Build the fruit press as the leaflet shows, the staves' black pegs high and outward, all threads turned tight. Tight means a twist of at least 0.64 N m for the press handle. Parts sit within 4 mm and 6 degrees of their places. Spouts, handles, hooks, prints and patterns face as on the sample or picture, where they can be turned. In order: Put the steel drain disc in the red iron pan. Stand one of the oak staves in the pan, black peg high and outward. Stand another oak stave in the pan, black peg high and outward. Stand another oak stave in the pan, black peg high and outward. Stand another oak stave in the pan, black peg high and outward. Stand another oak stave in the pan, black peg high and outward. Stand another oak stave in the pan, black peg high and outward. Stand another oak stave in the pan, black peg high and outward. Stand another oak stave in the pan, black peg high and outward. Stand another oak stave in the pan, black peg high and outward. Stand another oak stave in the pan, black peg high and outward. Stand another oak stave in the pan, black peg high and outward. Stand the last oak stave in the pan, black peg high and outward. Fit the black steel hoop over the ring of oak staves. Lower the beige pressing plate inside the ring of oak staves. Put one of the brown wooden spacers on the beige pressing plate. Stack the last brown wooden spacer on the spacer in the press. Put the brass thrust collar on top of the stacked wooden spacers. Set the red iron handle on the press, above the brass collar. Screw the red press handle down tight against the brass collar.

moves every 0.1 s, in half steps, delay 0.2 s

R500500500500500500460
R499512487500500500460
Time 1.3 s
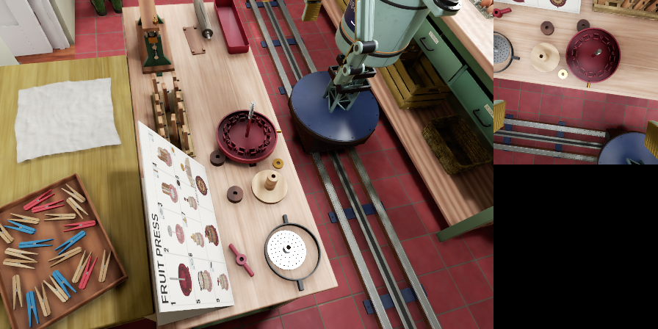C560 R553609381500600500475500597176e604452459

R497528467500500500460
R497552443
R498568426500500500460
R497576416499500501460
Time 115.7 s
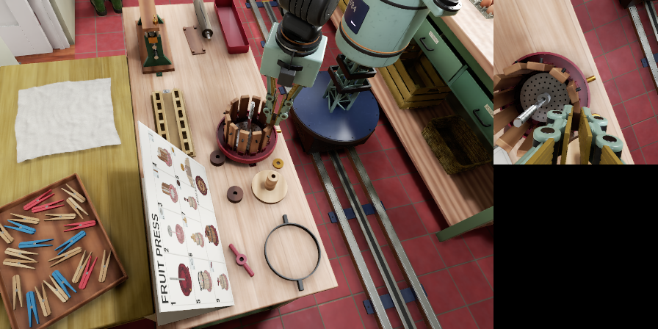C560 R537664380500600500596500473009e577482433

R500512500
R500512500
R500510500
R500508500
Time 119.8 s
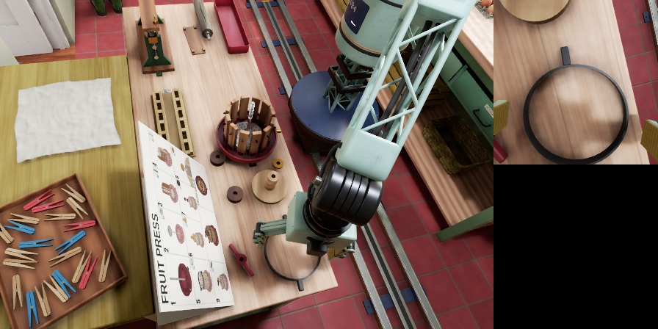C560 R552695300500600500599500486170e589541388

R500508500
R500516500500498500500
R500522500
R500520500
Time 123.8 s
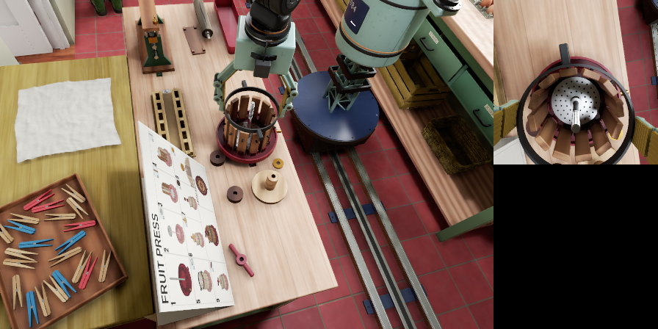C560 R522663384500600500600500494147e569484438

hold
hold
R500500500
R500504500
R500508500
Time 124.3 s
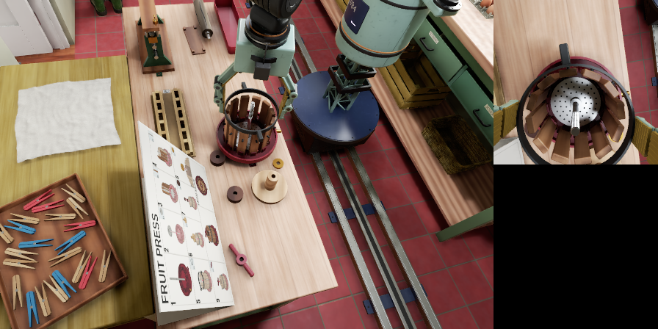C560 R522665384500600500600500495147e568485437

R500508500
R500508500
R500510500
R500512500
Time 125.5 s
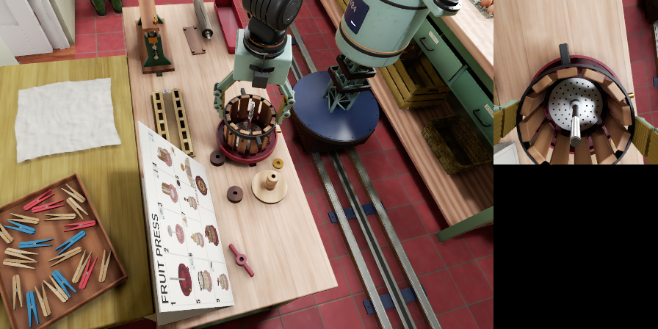C560 R522671384500600500600500495147e566489435

hold
hold
hold
R500500500500500500520
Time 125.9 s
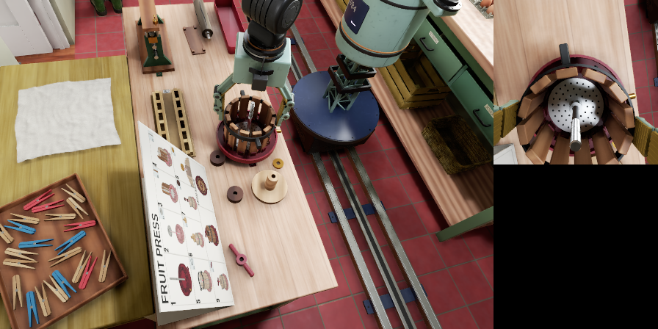C560 R521673384500600500600500495147e566491434

hold
hold
hold
hold
hold
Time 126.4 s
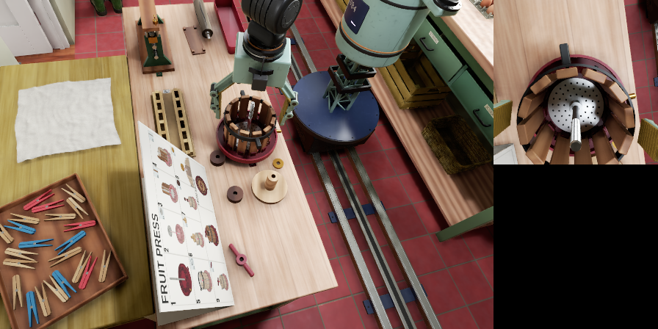C560 R521673384500600500600500495167e566491434

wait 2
R500474500
R503446497500500500460
R511424476500500500460
R521430451500500500460
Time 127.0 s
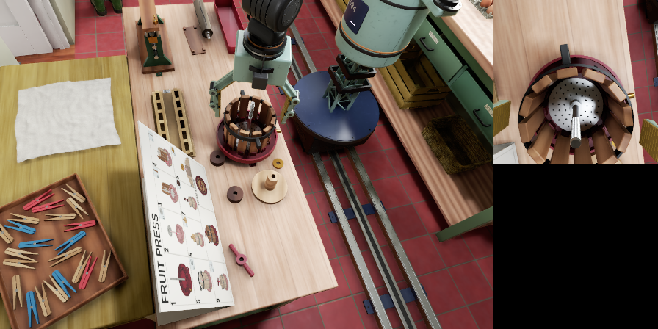C560 R521670384500600500600500495167e566490434

R532460425501500499460
R540492407501500499460
R543518399501500499460
R545524400500500500460
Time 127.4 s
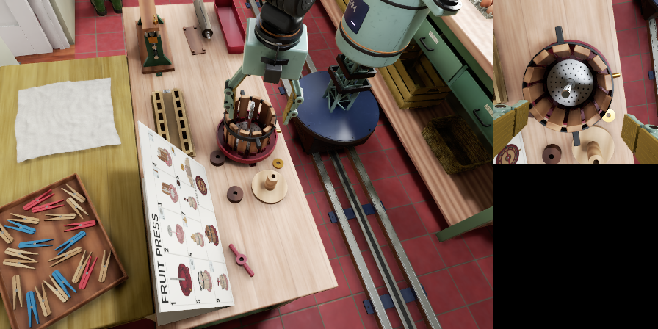C560 R527658373500600500600500495120e574483435

R543534404497500500460
R538548411497500500470
R529558436
R517558463
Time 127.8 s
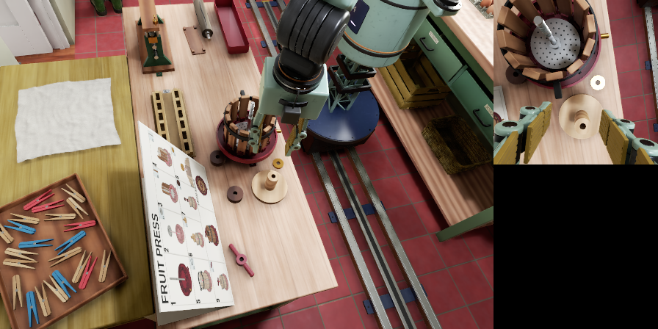C560 R535663353500600502600500494062e579492422

R505544485
R502528493
R501512499
R500506500
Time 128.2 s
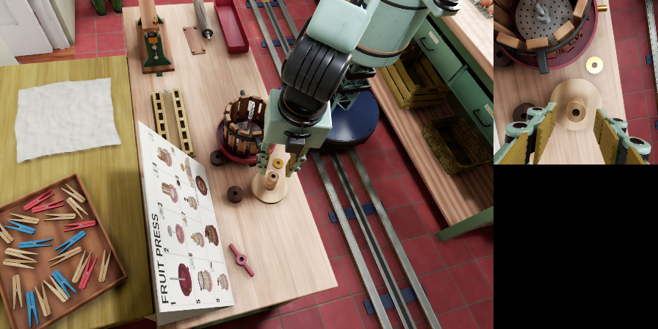C560 R538674345500600502600500494054e580502413

hold
R500502500
hold
hold
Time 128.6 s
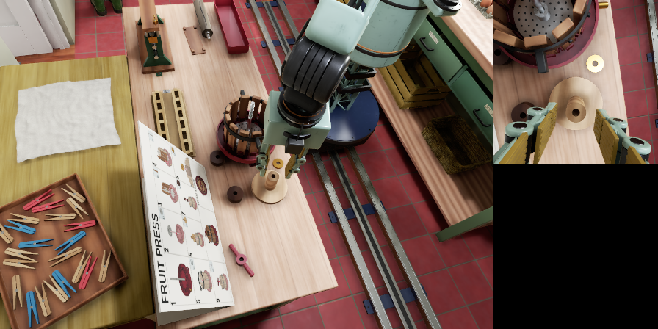C560 R538675345500600500600500495054e579503413

R500518500
R500536500
R500548500
R500542500
R500530500
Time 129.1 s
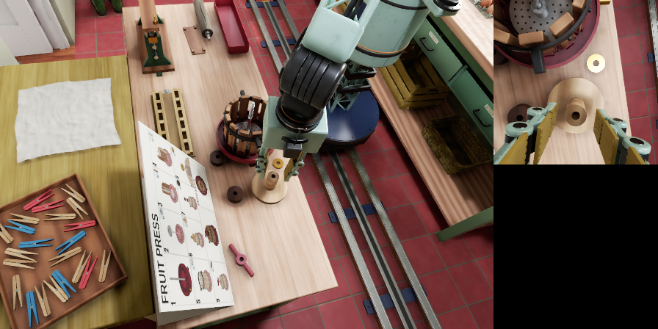C560 R538680345500600501600500495054e579505412

R500522500499500501467
R500508500
R500504500
hold
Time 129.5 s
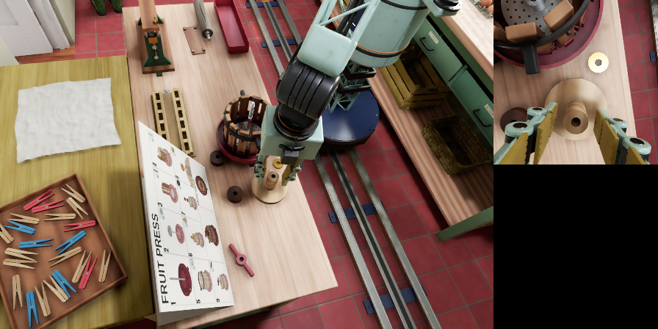C560 R538686345500600500600500495052e577510409

hold
hold
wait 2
R500474500
R500444500500502500500
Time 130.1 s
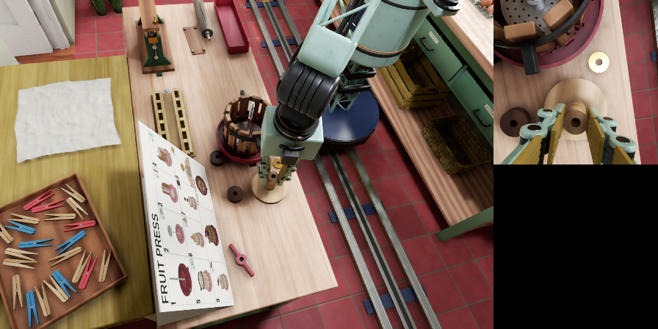C560 R538686345500600500600500495031e577510409

R501410501500506500500
R500396503501508499500
R497388506501508499500
R492390512501508499500
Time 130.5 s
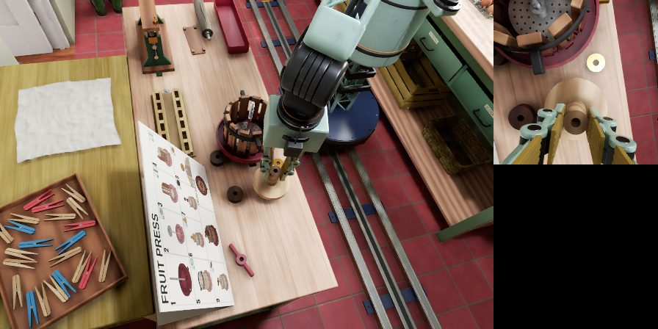C560 R538676345499600499600501493031e579503413

R486398529501506499500
R479404546501506499500
R471412561501508499500
R468424572501508499500
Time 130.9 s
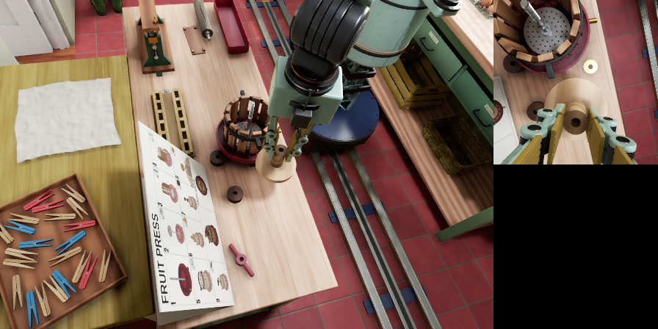C560 R537654348499600499599501487031e583489423

R463440582501508499500
R460450590504508499500
R457460596504508499500
R459472591503506500500
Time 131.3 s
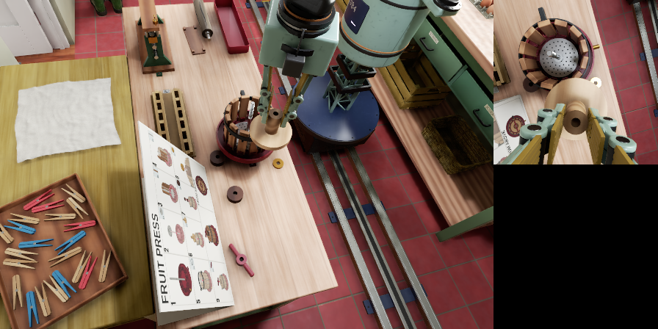C560 R531637363500600498598500482031e583476437

R468502572503506500500
R478528547503508500500
R488538522
R497526508504504502500
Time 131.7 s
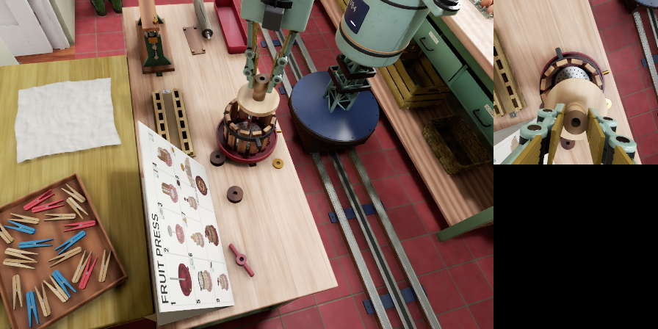C560 R523632381500600498597499477031e580469449

R501512501
R501506501
hold
R500500500
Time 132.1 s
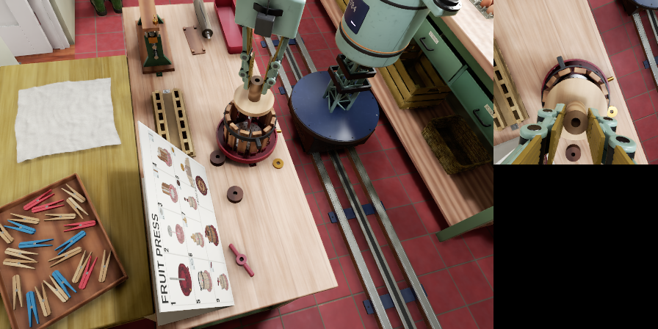C560 R522638384500600500596500474031e578471447

hold
hold
R500502500
R500504500
R500508500
